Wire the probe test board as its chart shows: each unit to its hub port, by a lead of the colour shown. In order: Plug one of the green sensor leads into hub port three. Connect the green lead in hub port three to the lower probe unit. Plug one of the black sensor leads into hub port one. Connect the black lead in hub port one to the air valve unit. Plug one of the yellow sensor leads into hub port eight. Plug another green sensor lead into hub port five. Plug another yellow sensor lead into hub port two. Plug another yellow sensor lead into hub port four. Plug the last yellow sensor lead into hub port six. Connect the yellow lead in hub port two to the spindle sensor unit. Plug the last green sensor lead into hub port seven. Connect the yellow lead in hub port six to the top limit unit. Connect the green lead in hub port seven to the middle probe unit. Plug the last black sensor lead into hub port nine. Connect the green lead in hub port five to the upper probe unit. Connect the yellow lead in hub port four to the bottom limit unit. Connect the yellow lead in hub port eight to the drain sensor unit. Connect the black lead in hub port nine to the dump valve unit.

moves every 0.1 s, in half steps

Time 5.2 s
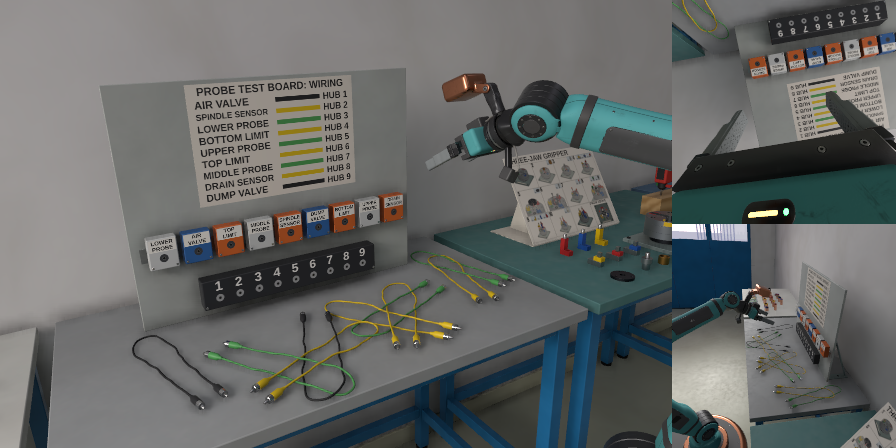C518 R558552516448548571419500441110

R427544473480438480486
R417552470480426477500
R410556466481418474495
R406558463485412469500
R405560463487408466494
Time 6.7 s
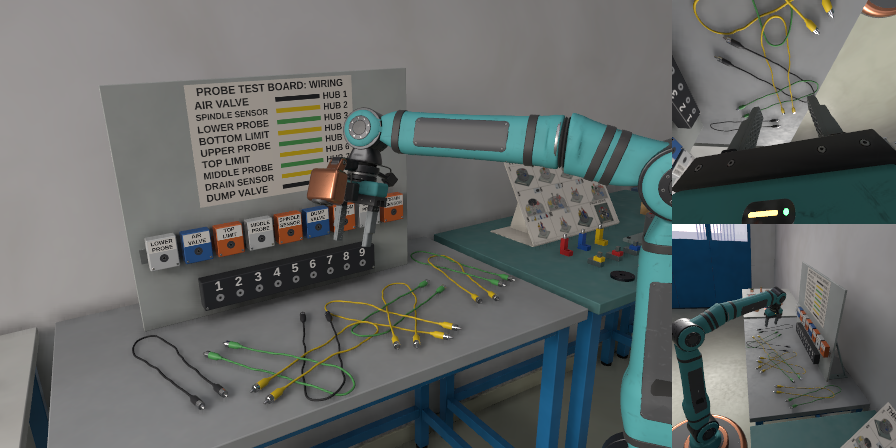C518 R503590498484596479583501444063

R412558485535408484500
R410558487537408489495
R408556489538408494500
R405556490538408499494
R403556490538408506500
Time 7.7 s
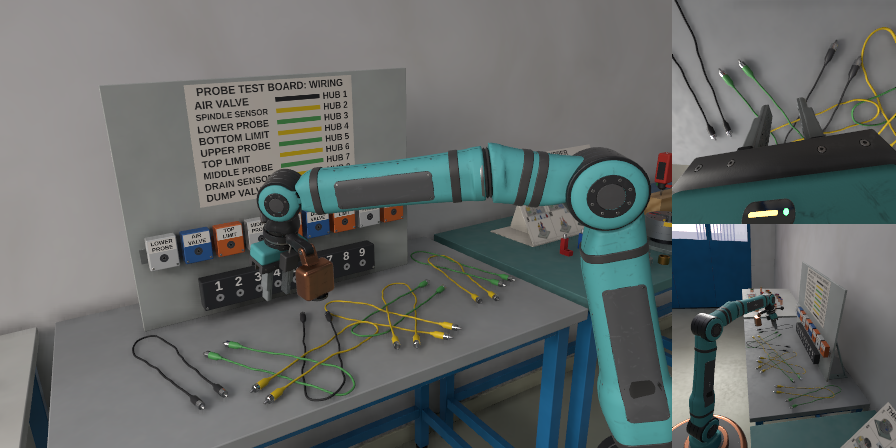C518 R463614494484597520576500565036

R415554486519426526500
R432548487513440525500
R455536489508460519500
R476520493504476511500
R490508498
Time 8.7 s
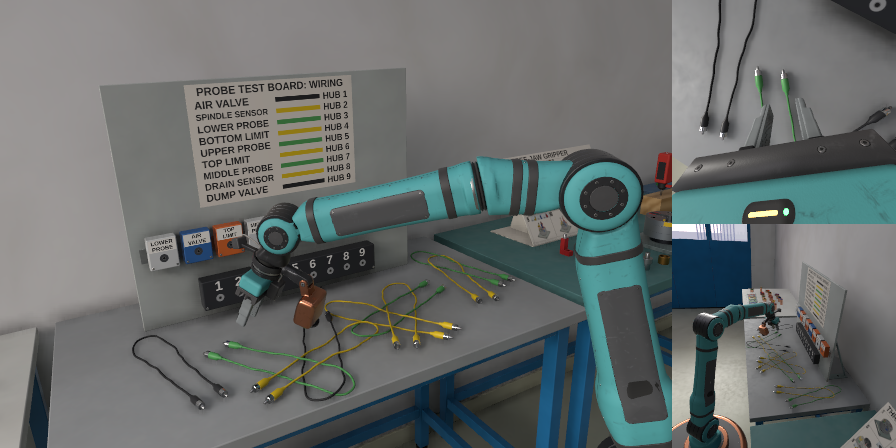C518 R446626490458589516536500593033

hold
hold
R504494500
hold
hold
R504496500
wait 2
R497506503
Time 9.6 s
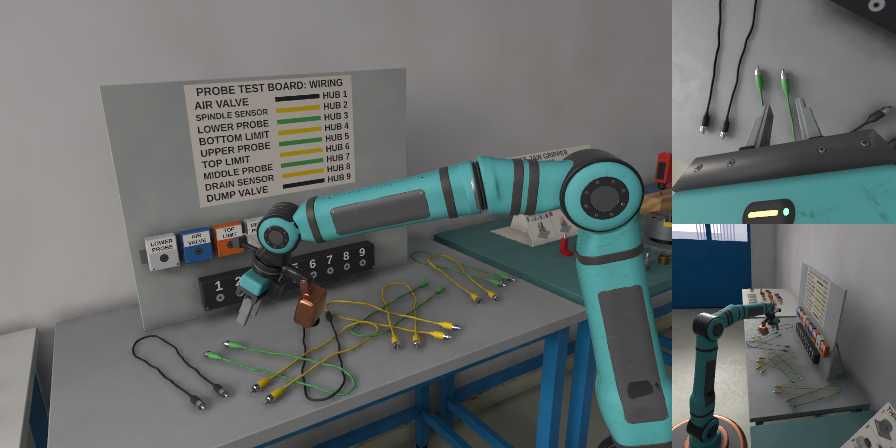C518 R447626490458589516536500593033

R488518507500502500497
R474538515
R463554520500504500500
R459564522
R463566520501504502500
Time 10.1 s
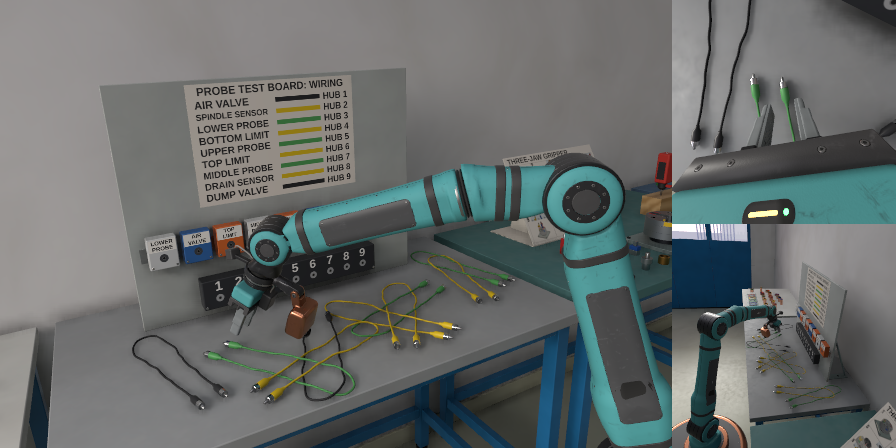C518 R441634493458589517538500593030

R475556513
R488544508
R497532503
R501522502
R503514501
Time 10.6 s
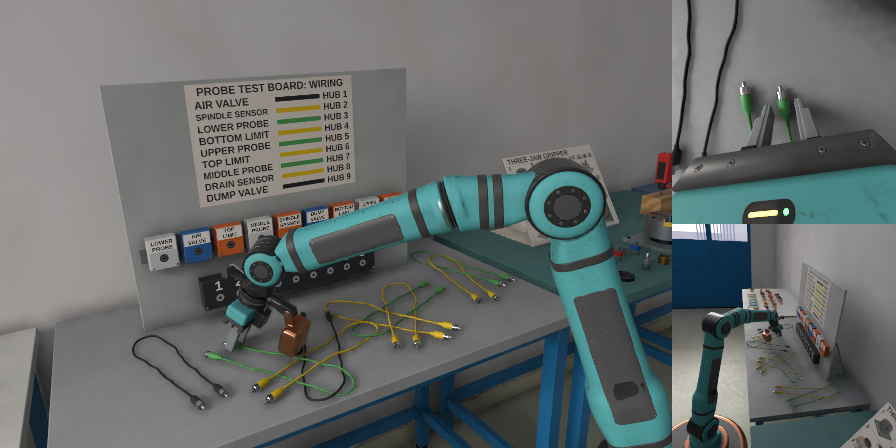C518 R437644495458589518539500592030

hold
R502502499
hold
hold
R503498501
R503494501
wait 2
R502494499500500500470
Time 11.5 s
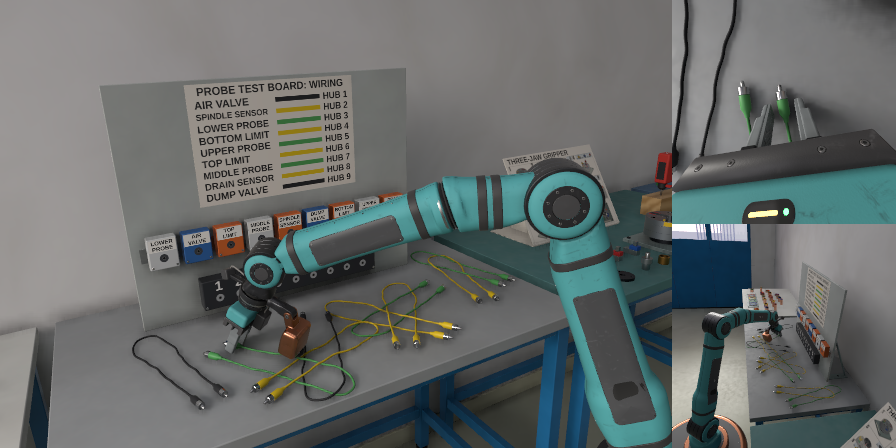C518 R437645495458589518539500592030

hold
hold
hold
R504496500
hold
hold
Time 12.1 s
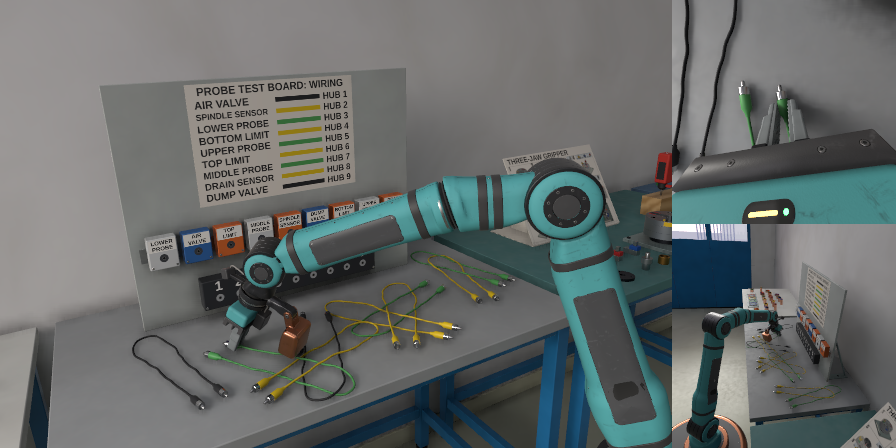C518 R437644495458589518539500592013

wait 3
R503494501
R503490501
R503478503500502500500
R505462506500504500500
R513438514500512500500
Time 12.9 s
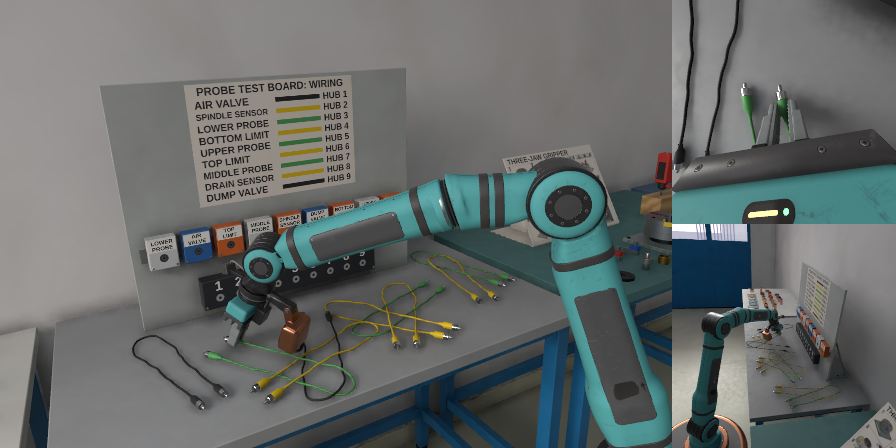C518 R438642495458589518540500592013

R523418525500522500500
R536404542500536500500
R547402559500548500500
R559420574500560500500
R565444582500568500500
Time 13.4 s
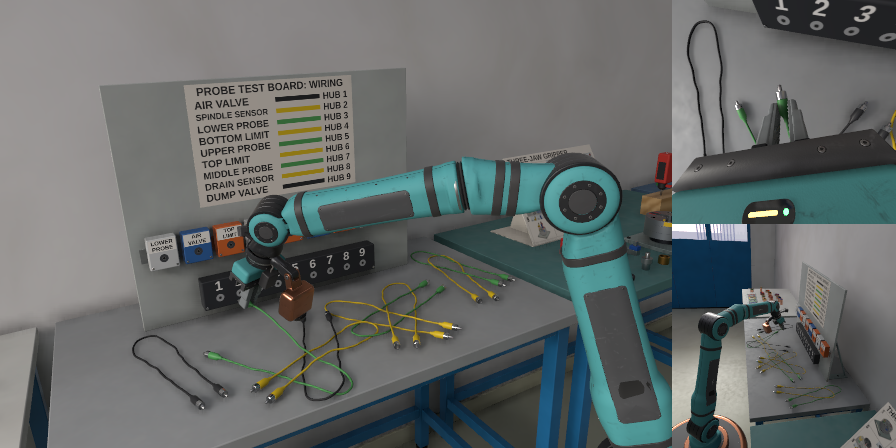C518 R446623506466589529566501575013

R561482587503566500500
R551510588503560500500
R532534582503546500500
R513544571500530500500
R499542555500516500500
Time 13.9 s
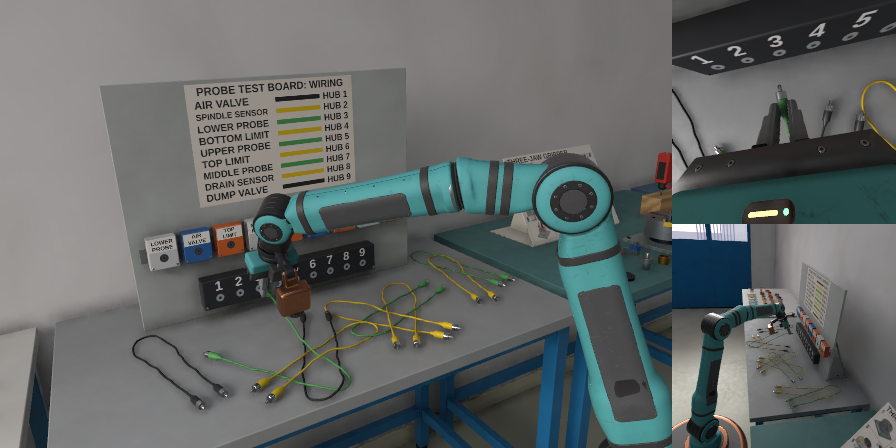C518 R454626522478589540588500548013

R494532538
R496518522
R498508513
hold
hold
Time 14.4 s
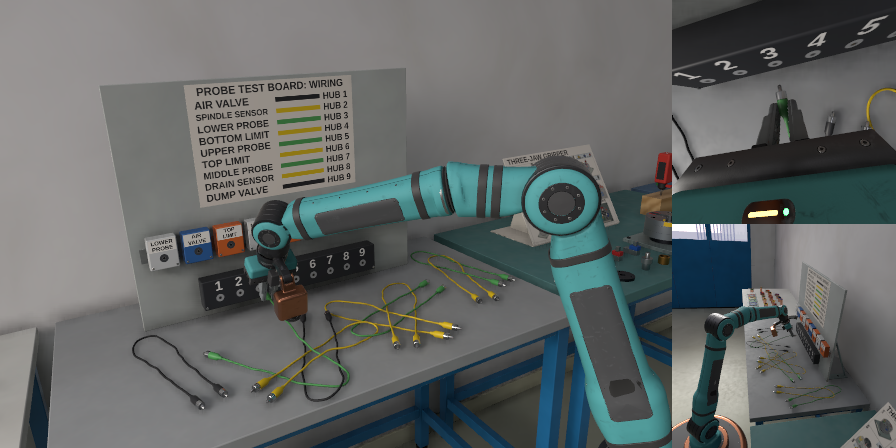C518 R452631527479589540589500546013

hold
hold
hold
hold
hold
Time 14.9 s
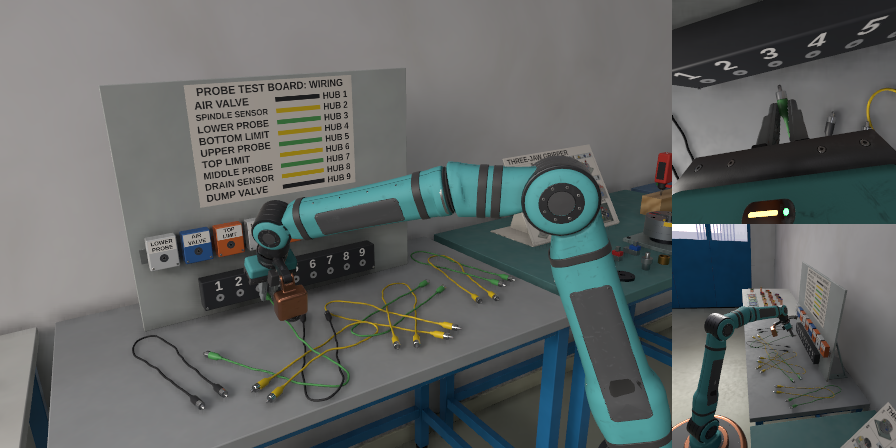C518 R452631527479589540589500546013

hold
R499498506
R496498513
R491498524500502500500
R488498530
R488498530
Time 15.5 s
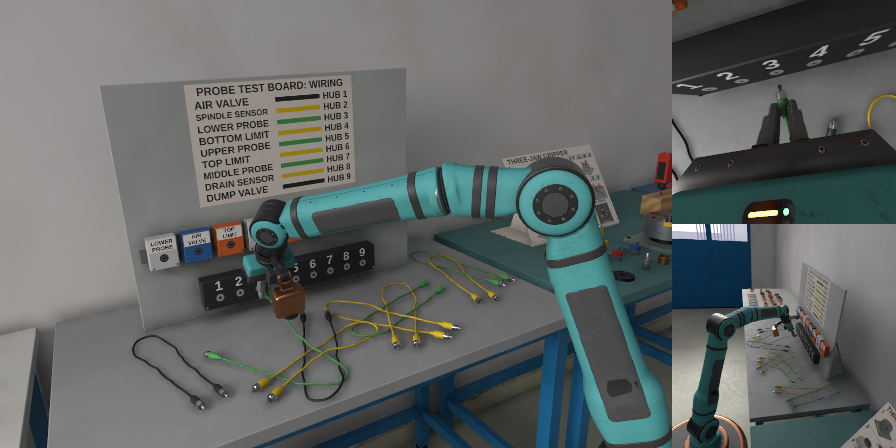C518 R451631530479589540589500545013

R490498526
R491496524
R492496523
R492496521
R493496519
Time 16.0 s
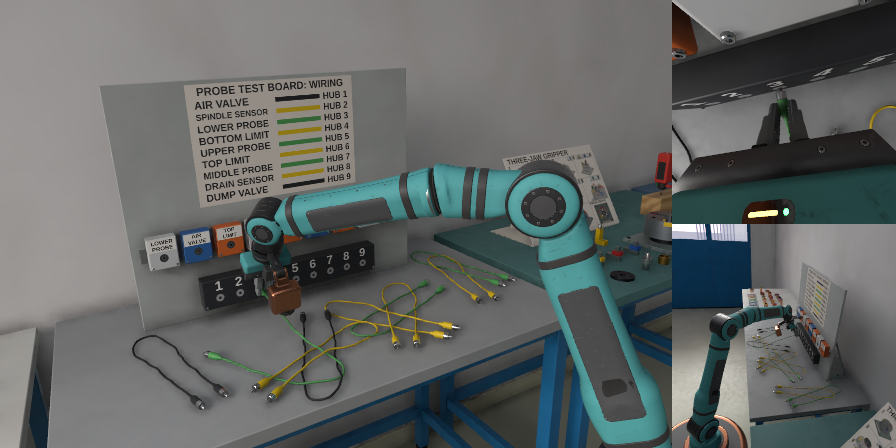C518 R449631534480590540589500545013

R494498517
hold
hold
hold
hold
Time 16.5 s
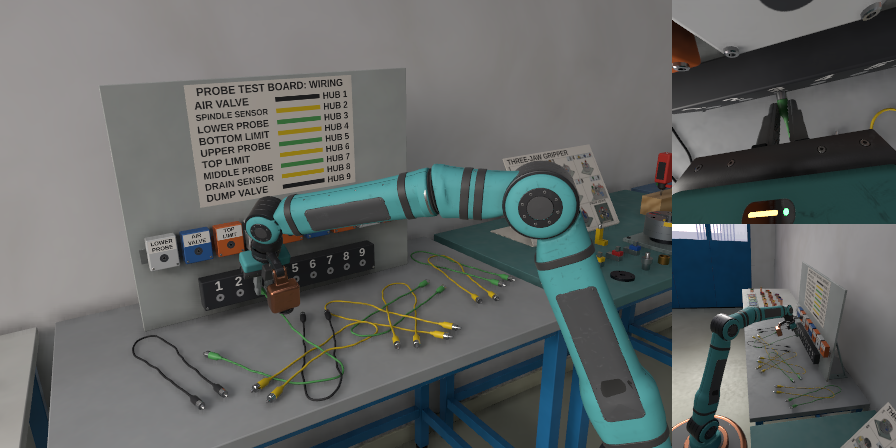C518 R448631535480590539589500545013

hold
hold
hold
hold
R498496508
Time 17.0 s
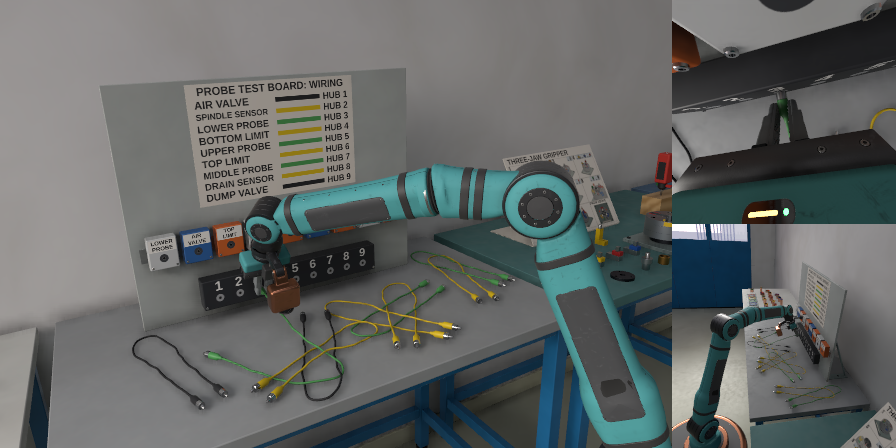C518 R448631535480590539589500545013

R501496503
R503496499
R504496497
hold
R504496500502500501500
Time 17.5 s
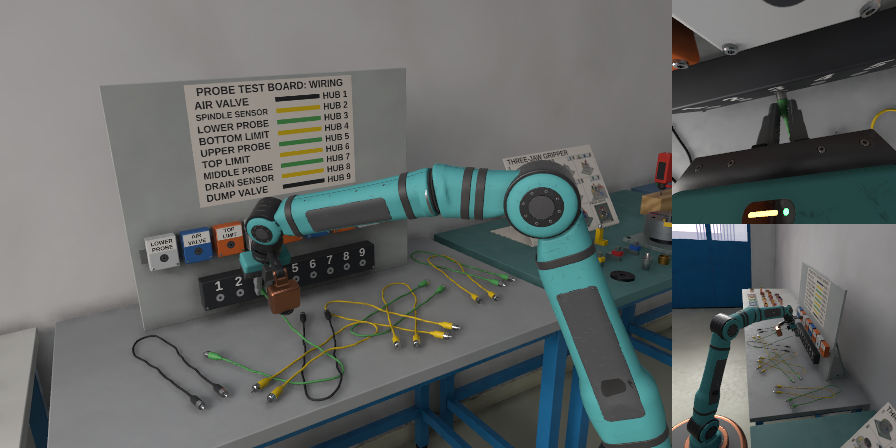C518 R448631535480589540589500545013

hold
hold
R504496502500500500520
hold
R502496501
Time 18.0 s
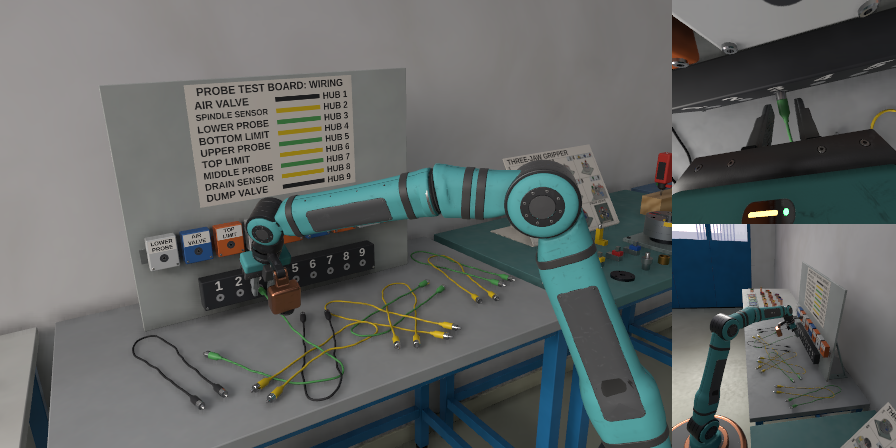C518 R448631536479589541589500545029

hold
hold
hold
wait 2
R505496498
R509490491
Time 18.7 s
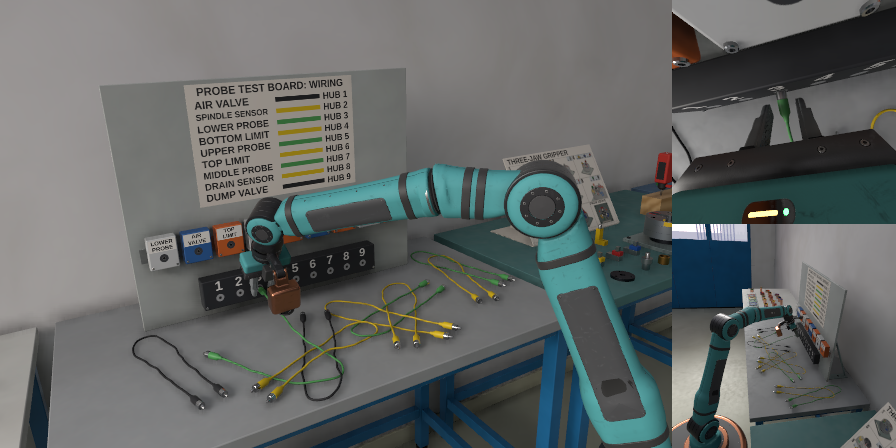C518 R448631535479589541589500545033

R513482482
R519470465
R524460449500498500500
R522454426498492499500
R515454408498484499500
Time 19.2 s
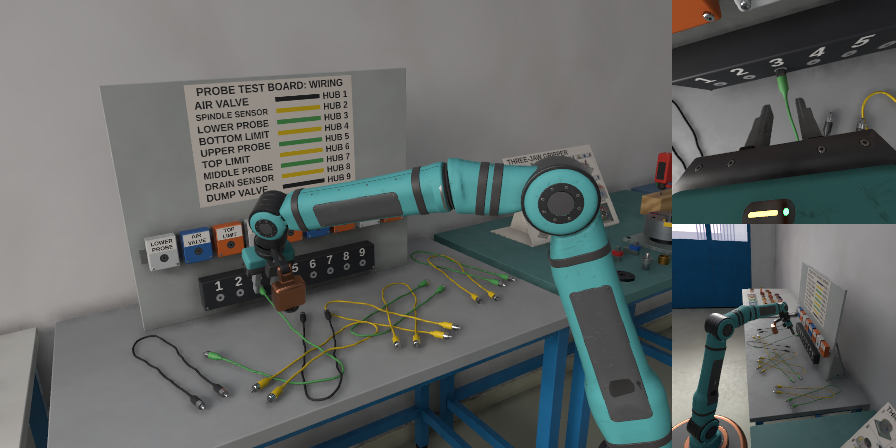C518 R452625525479589540588500548033

R498460390496472498500
R480470379495460497500
R461482371493450496500
R450492369493444496500
R446504370494444495500
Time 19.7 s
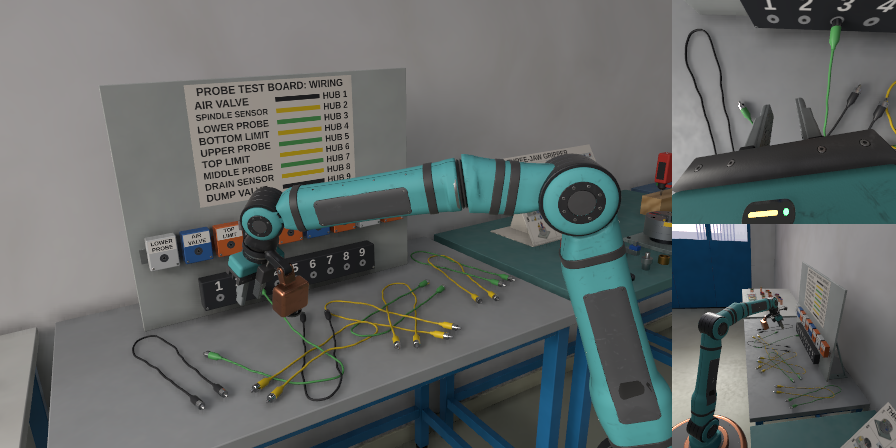C518 R445620499470591529569500572033

R448514379494448495500
R457524401495456494500
R469528425496466495500
R482524454497478500500
R492516476
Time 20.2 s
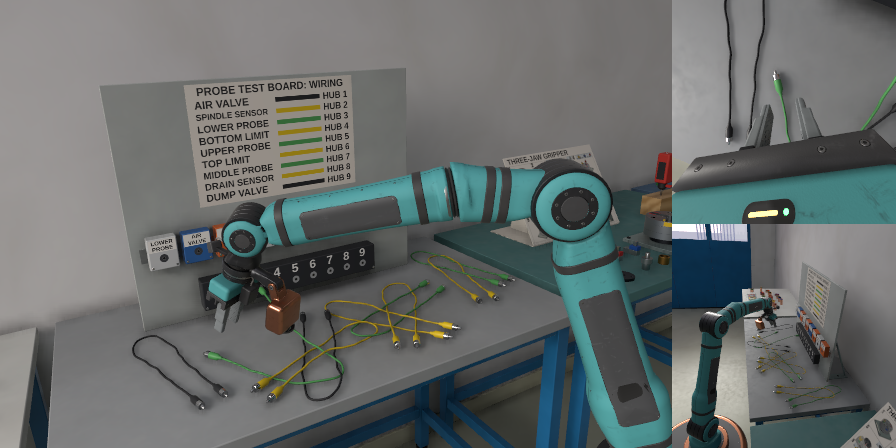C518 R437625482467593518548500588033

R499506491498496501500
R501500497
hold
hold
hold
R497506502500498500500
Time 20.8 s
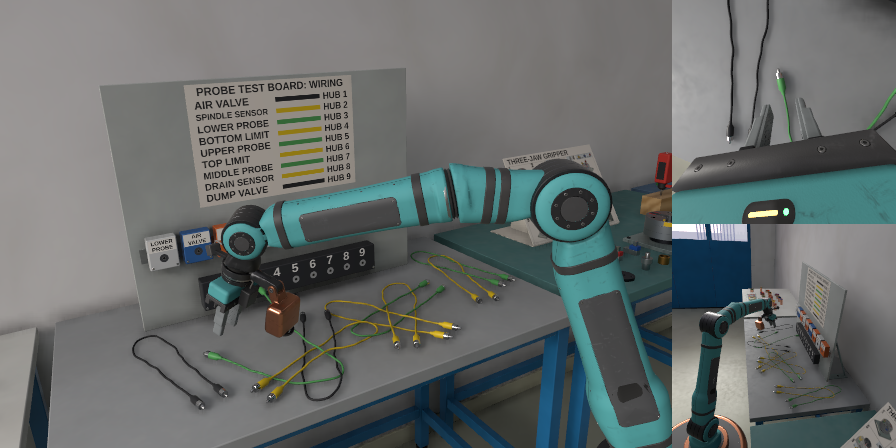C518 R437626481467593517547500588033

R490518506
R476538511
R467552514500498500497
R465560515
R466562514
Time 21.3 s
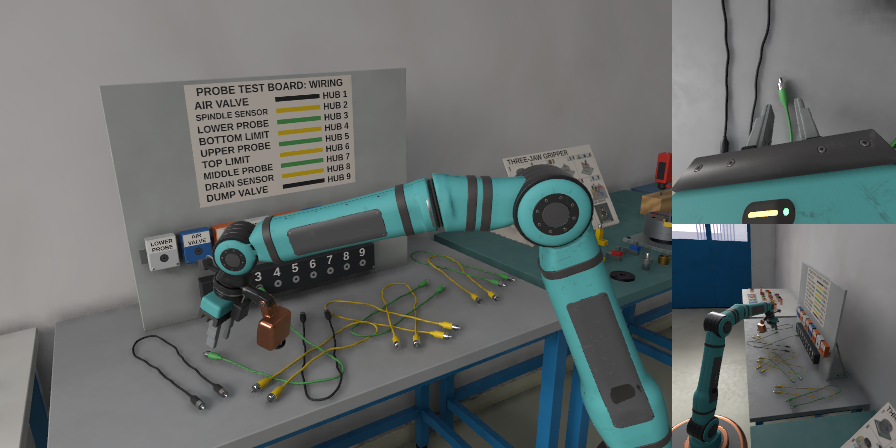C518 R431636484467593517545500589030

R478554510
R488546507
R496532502
R501520502
hold
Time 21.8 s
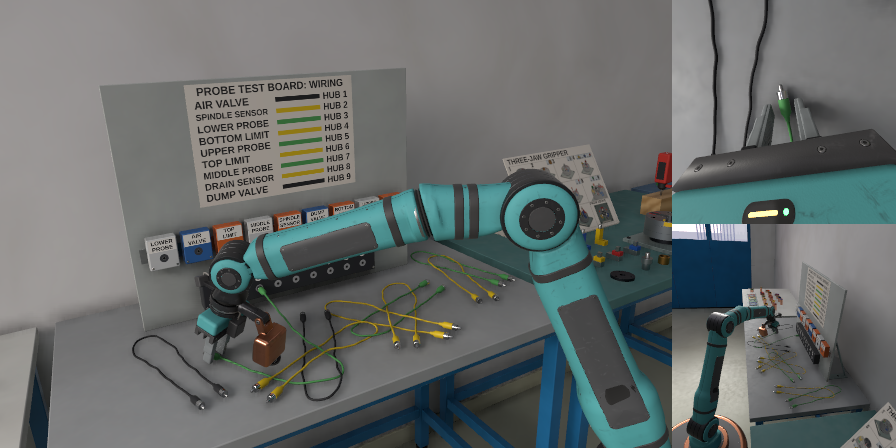C518 R428644485467593517545500589030

hold
hold
R502498499500500500470
hold
hold
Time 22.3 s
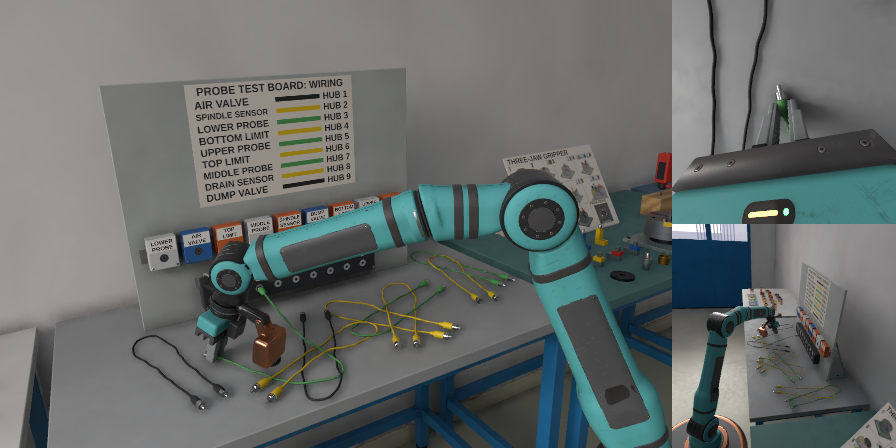C518 R428645485467593517545500589013

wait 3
R503494501
R503492501
R503480501
R499466503500502500500
R494444506500508500500
R485426510500516500500
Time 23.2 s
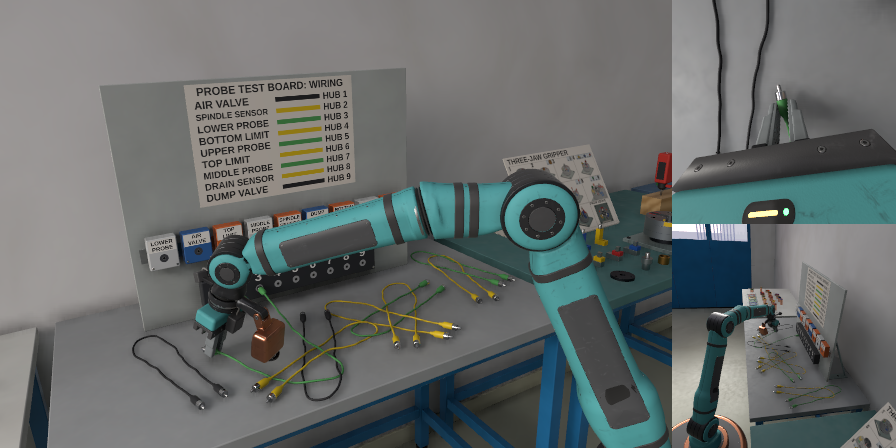C518 R428640485467593517546500589013

R472408516500528500500
R461396521501538502500
R454390525501544502500
R451388528501548502500
R449388533501548502500
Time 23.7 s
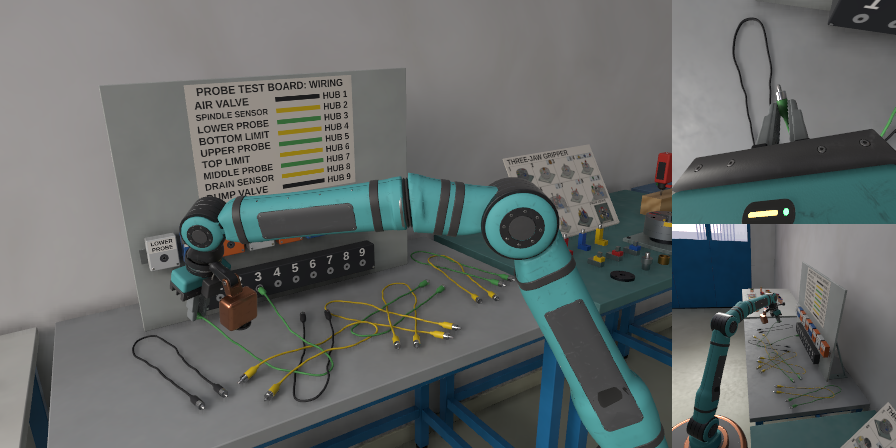C518 R420620489473593525568500574013

R447392537501548501500
R446404546500544500500
R445418554500538500500
R451442558502528501500
R459466557502520501500
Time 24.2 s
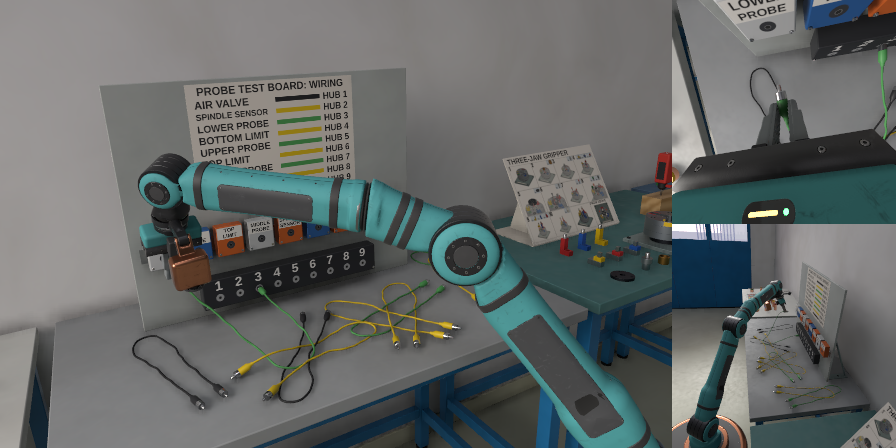C518 R409602497481593531586500552013

R471486548
R482498540
R490502524
R496500513
hold
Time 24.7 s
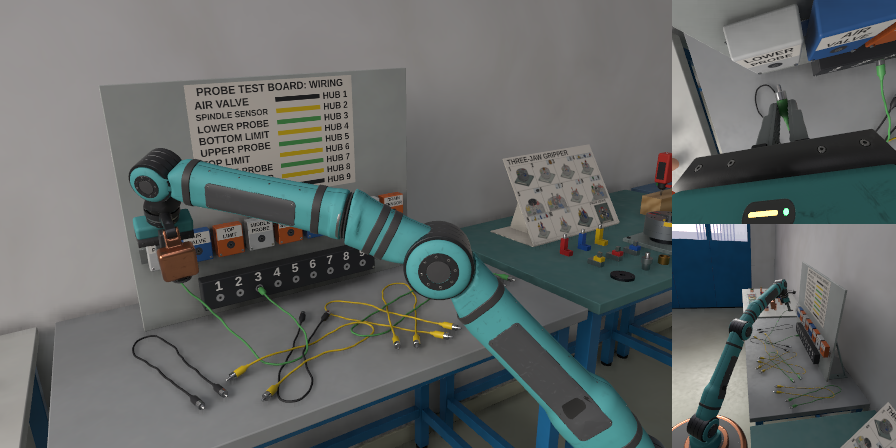C518 R403600506483593533589500546013

hold
hold
hold
R501498507500502500500
R497498514
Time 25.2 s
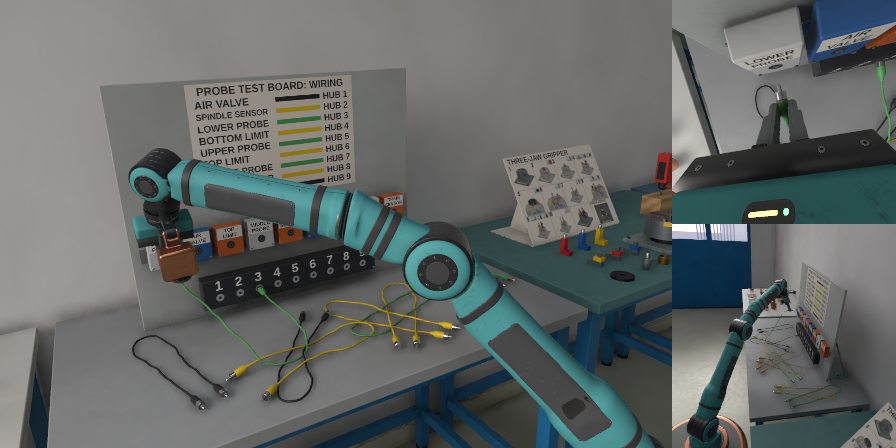C518 R403600506483593533589500546013

R494498522
R491496524
R491498524
R491496524
R493496523
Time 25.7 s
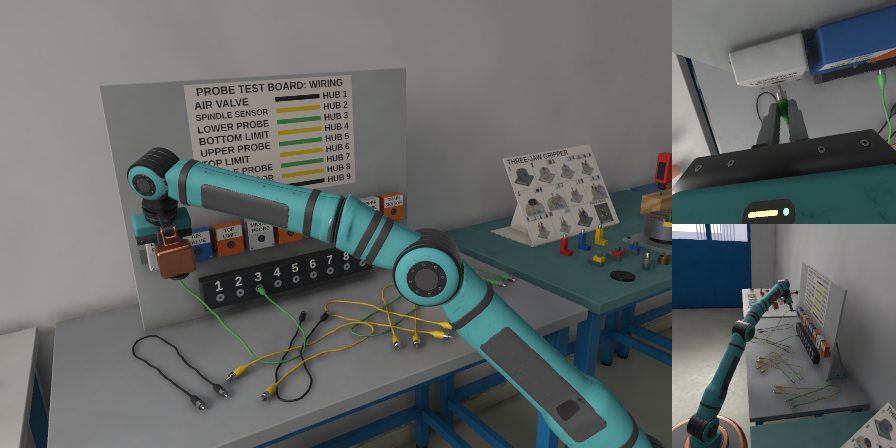C518 R401600511483593533589500545013

R492496521
R492496521
R493498519
R494498517
hold
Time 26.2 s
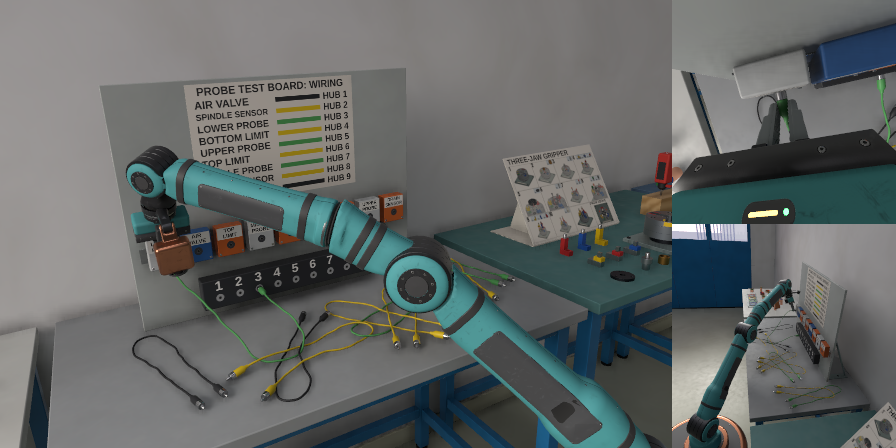C518 R400600513484593532589499545013

hold
hold
R501498503
R504496497
hold
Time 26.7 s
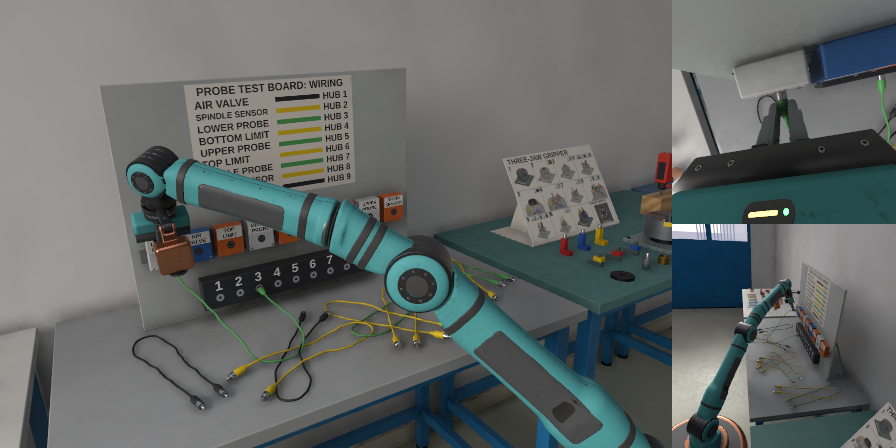C518 R400600513484593533589500545013

R504496497
hold
hold
R504496502502500501520
R503496504
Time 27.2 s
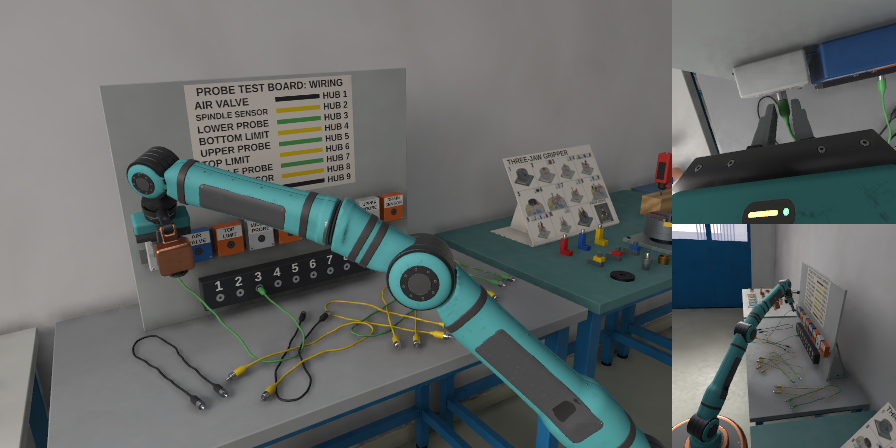C518 R400600513483593533589500545021

hold
hold
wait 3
R504496497
R504496495
R509490491
